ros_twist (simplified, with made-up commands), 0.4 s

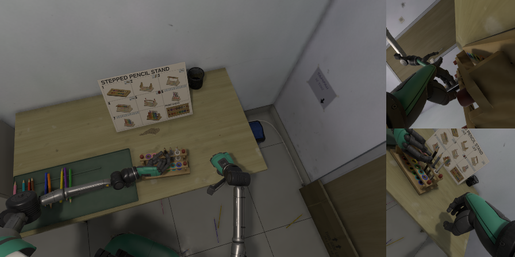R 607 -219 899, 10 -7 -99, 62 78 1, 24, tips 15 27 124, 21 66 125, 4 66 126, -13 67 122, -28 69 110. L 581 30 872, 99 -10 -9, 11 99 4, 15, tips 15 -32 125, 24 -61 125, 6 -62 126, -10 -41 65, -22 -39 58. Base. Camera 271 -228 1937, 41 16 -90, 37 -93 1

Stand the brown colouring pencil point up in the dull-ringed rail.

right_twist: {linear: {x: 0.000, y: 0.000, z: 0.000}, angular: {x: 0.00, y: 0.00, z: 0.00}}
right_gripper: {position: 0.024}
right_thumb: {thumb_x: 0.000, thumb_y: 0.000, thumb_z: 0.000}
right_index: {index_x: 0.000, index_y: 0.000, index_z: 0.000}
right_middle: {middle_x: 0.000, middle_y: 0.000, middle_z: 0.000}
right_ring: {ring_x: 0.000, ring_y: 0.000, ring_z: 0.000}
right_little: {little_x: 0.000, little_y: 0.000, little_z: 0.000}
left_twist: {linear: {x: -0.051, y: 0.017, z: 0.077}, angular: {x: -0.01, y: 0.04, z: 0.00}}
left_gripper: {position: 0.012}
left_thumb: {thumb_x: 0.000, thumb_y: -0.006, thumb_z: 0.000}
left_index: {index_x: 0.000, index_y: 0.000, index_z: 0.000}
left_middle: {middle_x: 0.000, middle_y: 0.003, middle_z: 0.000}
left_ring: {ring_x: 0.000, ring_y: 0.002, ring_z: 0.002}
left_little: {little_x: 0.000, little_y: 0.000, little_z: 0.000}
cmd_vel: {linear: {x: 0.000, y: 0.000}, angular: {z: 0.000}}
